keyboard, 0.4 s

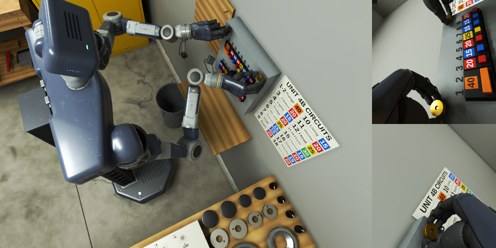R 296 657 474, 91 0 42, 41 -9 -91, 24, tips 17 29 124, 24 68 126, 5 67 125, -10 42 57, -22 42 52. L 182 655 717, 91 1 42, -37 50 78, 24, tips 16 -29 124, 24 -67 126, 5 -68 125, -10 -43 56, -22 -42 51. Base. Camera 1989, 3 92 39, 100 -3 0

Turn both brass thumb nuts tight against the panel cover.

R> r1 s1 k45 l21 z13 thumb 0 -5 1 index -1 4 0 middle 1 7 0 ring 0 -1 6 little 1 -2 5 L> f1 s1 k35 l16 z12 thumb -1 6 0 index 0 -5 -1 middle 1 -2 0 ring 0 2 7 little 1 2 6
